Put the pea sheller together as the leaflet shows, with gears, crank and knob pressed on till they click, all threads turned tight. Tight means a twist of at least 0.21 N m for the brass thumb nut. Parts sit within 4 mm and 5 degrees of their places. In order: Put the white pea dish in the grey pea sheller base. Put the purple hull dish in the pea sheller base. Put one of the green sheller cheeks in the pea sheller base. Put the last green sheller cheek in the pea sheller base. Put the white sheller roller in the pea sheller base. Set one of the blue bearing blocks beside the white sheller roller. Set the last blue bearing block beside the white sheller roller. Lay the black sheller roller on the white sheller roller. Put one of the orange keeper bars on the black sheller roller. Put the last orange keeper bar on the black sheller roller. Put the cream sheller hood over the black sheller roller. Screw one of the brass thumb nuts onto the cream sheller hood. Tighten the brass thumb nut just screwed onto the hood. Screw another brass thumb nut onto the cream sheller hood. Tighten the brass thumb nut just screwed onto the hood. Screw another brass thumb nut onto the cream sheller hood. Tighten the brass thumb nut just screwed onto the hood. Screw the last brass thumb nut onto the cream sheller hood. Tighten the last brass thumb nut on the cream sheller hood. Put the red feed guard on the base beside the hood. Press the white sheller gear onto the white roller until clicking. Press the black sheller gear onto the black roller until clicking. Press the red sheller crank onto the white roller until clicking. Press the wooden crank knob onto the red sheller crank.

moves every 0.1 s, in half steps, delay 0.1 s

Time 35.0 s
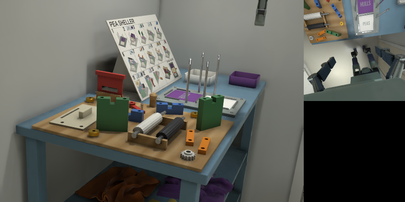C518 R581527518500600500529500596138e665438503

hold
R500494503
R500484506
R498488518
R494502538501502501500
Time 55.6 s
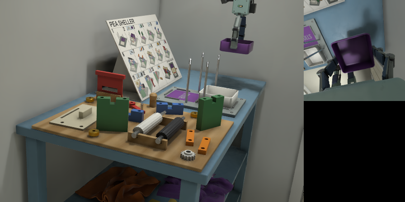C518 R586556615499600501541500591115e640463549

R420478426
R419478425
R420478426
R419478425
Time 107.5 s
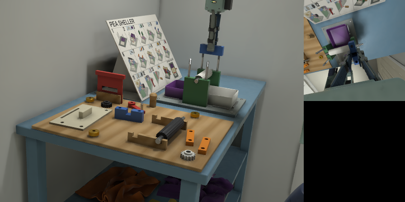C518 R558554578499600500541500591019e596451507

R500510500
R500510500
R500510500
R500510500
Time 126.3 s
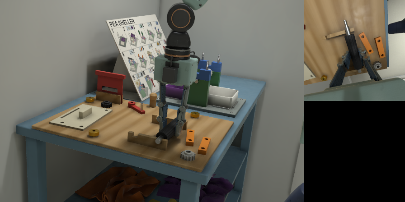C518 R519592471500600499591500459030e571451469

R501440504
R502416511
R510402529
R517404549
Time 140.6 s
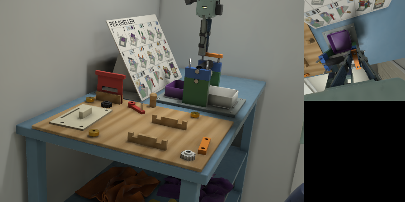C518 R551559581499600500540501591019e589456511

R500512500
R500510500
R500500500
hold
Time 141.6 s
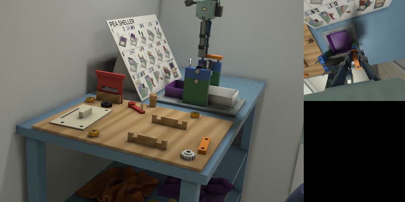C518 R551560581499600500540501591019e589456511

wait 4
R500500500
hold
R501504501
R501508501
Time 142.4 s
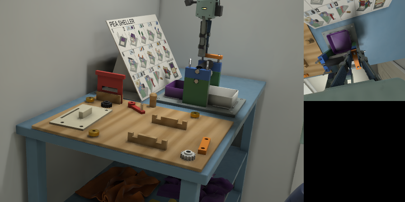C518 R551560581499600500540501592019e589456511

R500510500
R500510500
R500510500
R500508500
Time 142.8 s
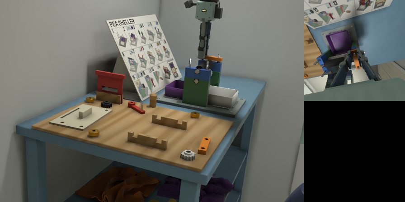C518 R551562582499600500540501591019e589457512

R500508500
R500506500
hold
hold
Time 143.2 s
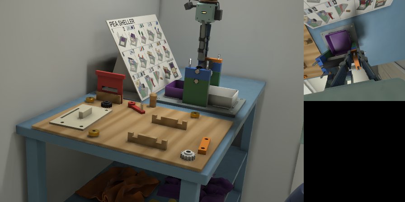C518 R551563582499600500540501591019e589457512

R500502500499500501515
hold
hold
hold
hold
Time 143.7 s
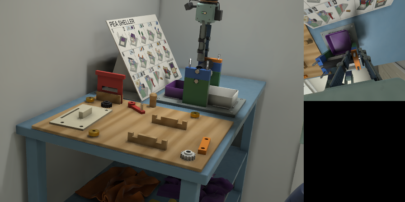C518 R551563582499600499540502591034e589457512

hold
R500492500
R500480500
R500456497
R499430490
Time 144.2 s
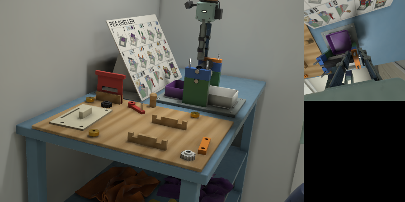C518 R551560581498600499540502591034e590456511

R497420470500500500540
R495428443500500500540
R492454419500498500540
R490484399500496500540
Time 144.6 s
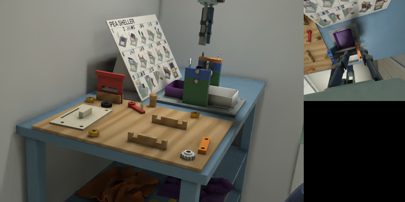C518 R550545573498600500540501592054e595448499

R489510389499496499533
R489522392
R489526392499498499500
R489526392499496499500
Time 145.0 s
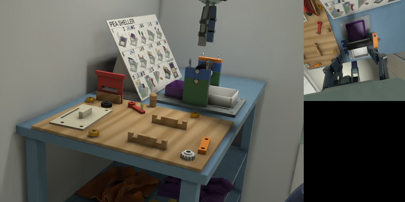C518 R548547549499600500538501593094e600442485

R489524392
R487526390499496501500
R489526392499496501500
R489526389497496500500
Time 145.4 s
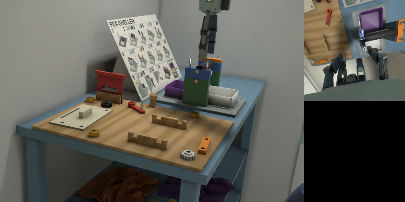C518 R546553525499600500535500594094e605439476

R489526392
R487526390497496500500
R489526392
R490526390499496501500
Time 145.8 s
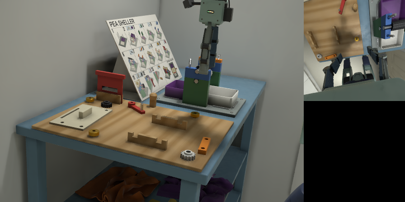C518 R544558504499600500533500594094e608438471

R489528389
R489526392497496500500
R487532393
R490542399499496499500
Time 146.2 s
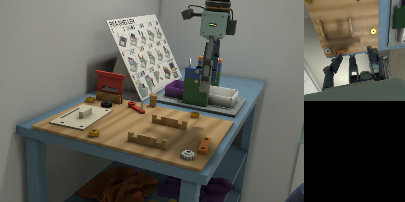C518 R542564480499600500531500595094e608438468

R492560413
R492576437
R495576461
R498566483
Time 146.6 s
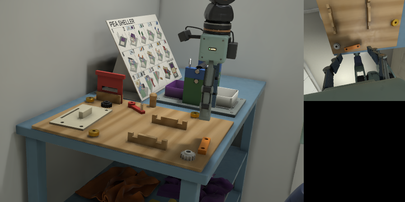C518 R540579460501600500529500596094e592441468

R500548494
R500526500
R500510500
hold
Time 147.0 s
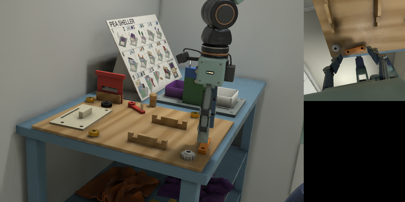C518 R540588458500600499529501596094e585444469

hold
hold
R500500500
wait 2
R501508501500498500500
R501518501501498501500
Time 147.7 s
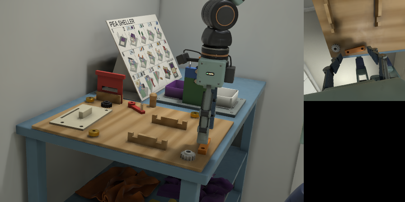C518 R540588458500600499529501596094e585444469

R500528503
R501532501
R501526501
R500518500
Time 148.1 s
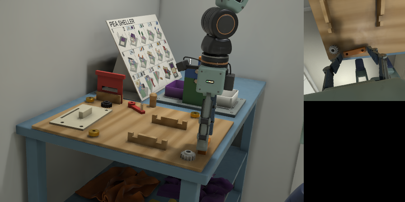C518 R540593459499600500528501596094e580446469

hold
R500502500
hold
R500500500500500500460
R500500500500500500460
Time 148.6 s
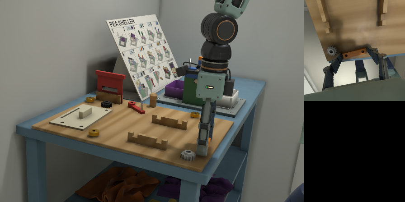C518 R540596459499600500528501596094e578447469

R500500500500500500460
R500500500500500500460
R500500500500500500490
R500500500500500500490
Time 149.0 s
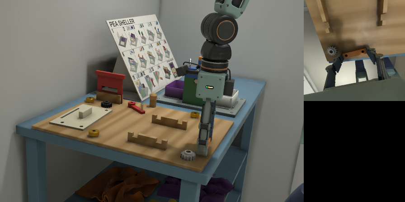C518 R540596459499600500528501596083e578447469

R500500500500500500490
hold
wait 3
R500488503
R501476507500504500500
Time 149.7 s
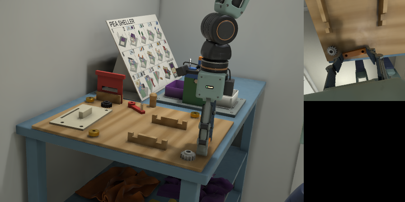C518 R540595459499600500528501596083e579447469

R501468526500514500500
R502466547500526500500
R502460571500540500500
R502456587500550500500
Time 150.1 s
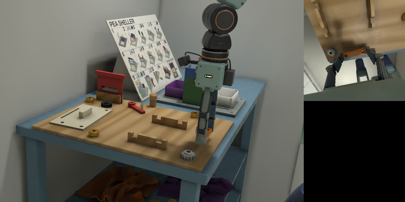C518 R540588466499600500541501591083e588443471

R504454594499554499500
R505456595499554499500
R505454598501554499500
R503454596501554499500
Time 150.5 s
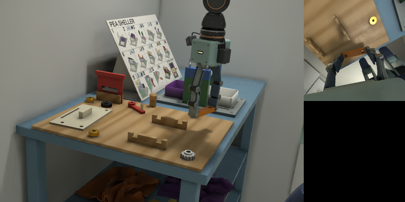C518 R541580484499600498571502571083e594441474

R502454595501554499500
R503454596501556499500
R505456595501554499500
R505454598500554500500
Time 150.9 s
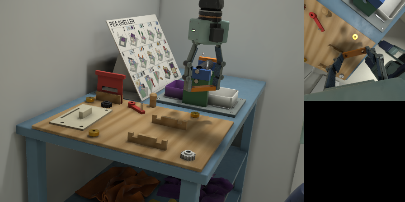C518 R541568508499600499595501531083e599440477

R503456596500554500500
R503456596501554499500
R504458588501550499500
R504460582501548499500
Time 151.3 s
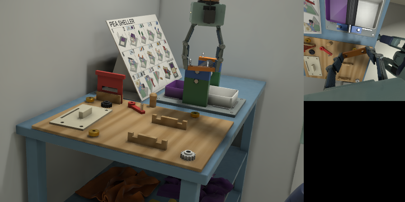C518 R542558529499600498600501490083e597441481

R504468567500538500500
R500478554500530500500
R501496537503522500500
R502510523503514500500
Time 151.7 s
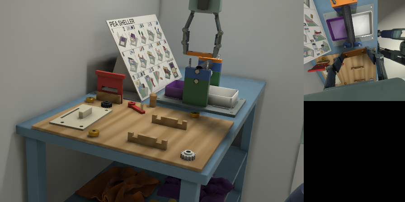C518 R542552542499600498593500464083e595443485

R501512510
R500508503
hold
hold
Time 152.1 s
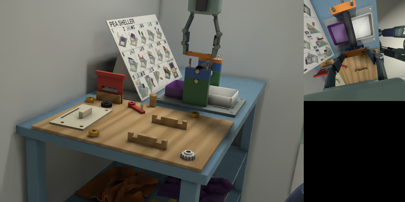C518 R543554544499600499591501460083e594444486

hold
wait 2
R500504500
R500508500501500499500
R500510500
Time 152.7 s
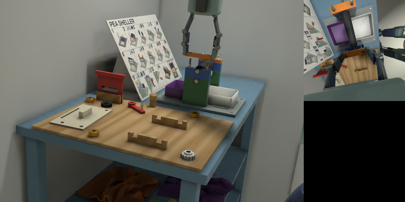C518 R543555544499600499592501460083e593444486

R500510500501502499500
R501512501
R500512500
R500512500
